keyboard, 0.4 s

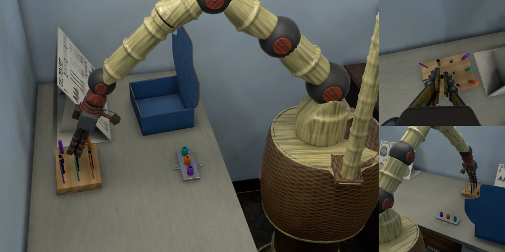R -364 1073 1264, -40 92 -1, -3 0 100, 9. Base. Camera 1193, 0 61 79, 100 0 0

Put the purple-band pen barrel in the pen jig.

> d32 r71 s4 e2 x9
